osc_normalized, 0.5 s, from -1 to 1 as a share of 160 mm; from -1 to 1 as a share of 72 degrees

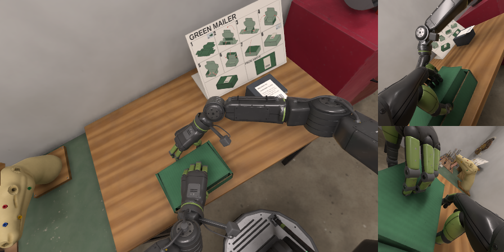R 553 31 56, 3 17 -98, 16 97 18, 77, tips 14 1 124, 23 94 125, 6 93 125, -10 41 64, -22 40 58. L 422 52 96, 21 -18 -96, -74 62 -28, 60, tips 16 -9 125, 21 -85 126, 4 -84 125, -13 -79 122, -27 -81 109. Base. Camera 291 74 729, 46 -15 -88, -58 -80 -17

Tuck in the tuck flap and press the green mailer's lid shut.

[0.011, -0.004, 0.012, 0.000, 0.000, 0.000, -0.65, 0.000, 0.000, 0.000, 0.000, 0.008, 0.001, 0.000, 0.007, -0.002, 0.000, -0.006, 0.006, 0.005, -0.007, 0.006, -0.014, 0.018, -0.003, 0.010, 0.012, 0.003, 0.11, 0.008, -0.014, -0.003, 0.005, 0.006, 0.003, 0.001, 0.002, -0.004, 0.000, -0.008, 0.000, 0.000, -0.006, 0.000, 0.000, 0.000, 0.000]
